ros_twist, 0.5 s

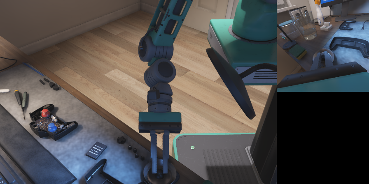R 386 396 29, 4 85 -53, 100 -5 0, 15. Camera 441 851 630, -1 -79 -61, -100 1 -1

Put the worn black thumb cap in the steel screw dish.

twist: {linear: {x: 0.000, y: -0.002, z: 0.001}, angular: {x: 0.00, y: 0.00, z: 0.00}}
gripper: {position: 0.032}
